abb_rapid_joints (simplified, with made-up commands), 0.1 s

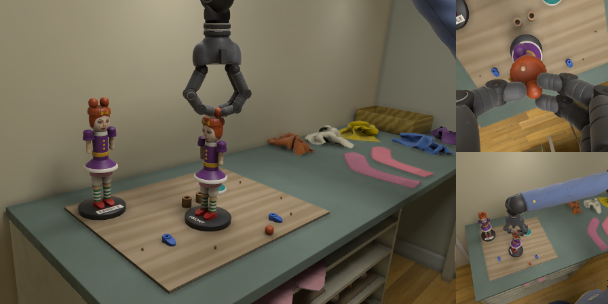R joints 140 6 -125 94 -63 50 -54, 728 61 289, -3 -5 -100, -69 -72 6, 11, tips 0 -18 158, 15 15 160, -15 15 160. Torso joints 513. Camera 290 885 488, 42 -86 -30, -89 -46 6
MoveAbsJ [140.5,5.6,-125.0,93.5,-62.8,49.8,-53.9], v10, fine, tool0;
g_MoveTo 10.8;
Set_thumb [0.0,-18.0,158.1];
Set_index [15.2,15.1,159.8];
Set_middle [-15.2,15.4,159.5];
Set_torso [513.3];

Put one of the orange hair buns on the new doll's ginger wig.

MoveAbsJ [140.4,5.6,-125.0,93.5,-62.8,49.7,-53.9], v10, fine, tool0;
g_MoveTo 0.0;
Set_thumb [0.0,-14.6,156.5];
Set_index [15.2,10.8,157.6];
Set_middle [-15.2,11.7,157.6];
